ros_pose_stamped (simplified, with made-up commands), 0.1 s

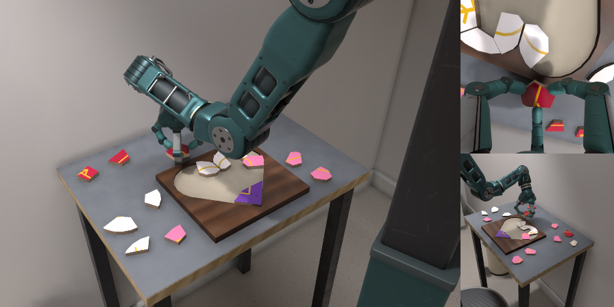R 463 -117 46, 0 0 -100, 44 90 0, 42, tips 0 -29 137, 24 14 136, -27 16 137. Base. Camera -137 568 731, 44 -66 -61, -83 -55 0
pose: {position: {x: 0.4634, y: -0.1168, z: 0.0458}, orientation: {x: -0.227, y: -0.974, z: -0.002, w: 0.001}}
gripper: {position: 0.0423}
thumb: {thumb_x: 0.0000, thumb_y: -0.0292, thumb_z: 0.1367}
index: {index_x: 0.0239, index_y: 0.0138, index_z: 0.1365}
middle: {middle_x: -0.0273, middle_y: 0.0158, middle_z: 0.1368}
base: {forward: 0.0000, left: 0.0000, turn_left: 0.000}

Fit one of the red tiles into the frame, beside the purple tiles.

pose: {position: {x: 0.4157, y: -0.1085, z: 0.0455}, orientation: {x: -0.103, y: -0.995, z: -0.001, w: 0.001}}
gripper: {position: 0.0273}
thumb: {thumb_x: 0.0000, thumb_y: -0.0234, thumb_z: 0.1337}
index: {index_x: 0.0154, index_y: 0.0087, index_z: 0.1317}
middle: {middle_x: -0.0166, middle_y: 0.0104, middle_z: 0.1318}
base: {forward: -0.0001, left: 0.0000, turn_left: 0.000}
